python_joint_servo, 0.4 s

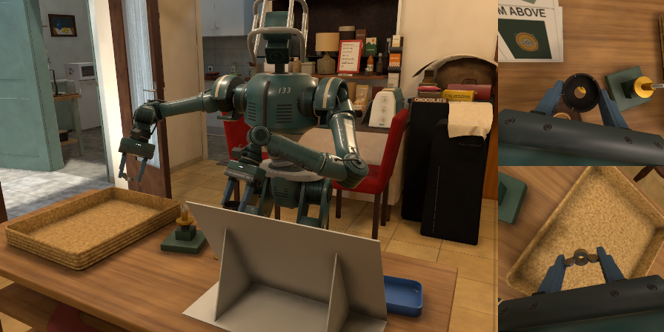R joints 63 66 -62 110 -117 75 -6, 517 -319 179, 47 2 -88, 66 -67 34, 51. L joints 52 26 -50 105 -142 92 41, 541 95 161, 50 -13 -86, -24 -97 0, 57. Torso joints 411. Base. Camera 1474 671 598, -84 -47 -28, -48 87 -2
right.servo_j([1.103, 1.149, -1.077, 1.923, -2.034, 1.311, -0.106])
right.gripper.move(0.051)
left.servo_j([0.909, 0.456, -0.881, 1.827, -2.478, 1.602, 0.707])
left.gripper.move(0.057)
torso.move(0.411)
base.move(0.000, 0.000, 0.000)

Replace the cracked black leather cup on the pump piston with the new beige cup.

right.servo_j([1.104, 1.149, -1.077, 1.924, -2.034, 1.313, -0.105])
right.gripper.move(0.041)
left.servo_j([0.796, 0.663, -0.772, 1.903, -2.474, 1.580, 0.757])
left.gripper.move(0.047)
